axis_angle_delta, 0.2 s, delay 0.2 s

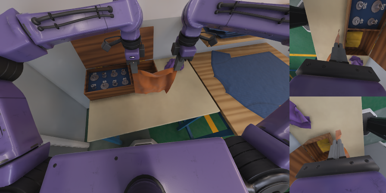R 450 -194 275, 0 0 -100, -100 2 0, 2. L 454 8 275, 0 0 -100, 100 -2 0, 2. Base. Head -6 60. Camera 116 -7 608, 49 -5 -87, -10 -100 0

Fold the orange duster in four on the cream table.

right position: -3.4 3.1 -0.1; rotation: 0.00 -0.01 -1.00 9.8; gripper: 0.0
left position: 0.1 2.5 0.0; rotation: 0.00 0.00 -1.00 9.8; gripper: 0.0
base: 0.0 0.0 0.0
